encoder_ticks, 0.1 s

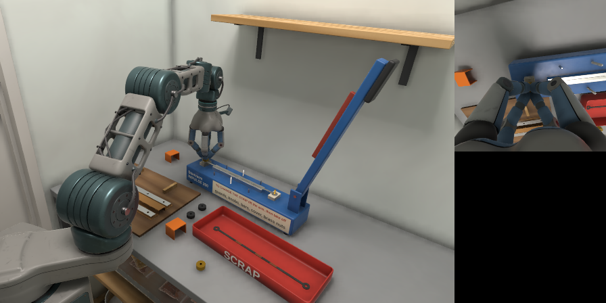R joints 34 -48 41 61 0 78 161, 667 32 107, 0 0 -100, -83 -56 0, 4, tips 0 -12 156, 12 0 156, 0 11 156, -12 0 155. Torso joints 586. Base. Camera -69 -572 587, 74 51 -44, 60 -80 6
2430,1500,2512,2745,2043,2937,3878,4,0,-12,156,12,0,156,0,11,156,-12,0,155,586,0,0,2048

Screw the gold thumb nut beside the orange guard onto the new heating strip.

2430,1500,2515,2745,2043,2933,3877,0,0,-12,154,9,0,152,0,9,152,-10,0,153,586,0,0,2048
